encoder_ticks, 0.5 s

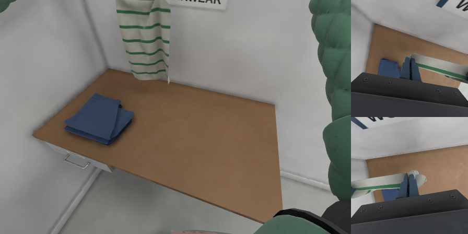R joints 110 26 -93 79 -91 94 -103, 939 -90 1354, 28 -11 -95, -41 -91 -2, 3. L joints 100 22 -77 65 86 -91 18, 1016 77 1351, 27 -15 -95, -43 -90 2, 3. Torso joints 755. Base. Head -10 48. Camera 146 -14 1511, 65 -12 -75, -17 -98 0
3298,2341,993,2948,1009,3117,871,3,3183,2297,1171,2786,3028,1012,2253,3,755,0,0,2048,1934,2593

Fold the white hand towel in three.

3298,2341,991,2946,1009,3119,870,0,3184,2297,1169,2785,3025,1012,2254,1,755,0,0,2048,1934,2593
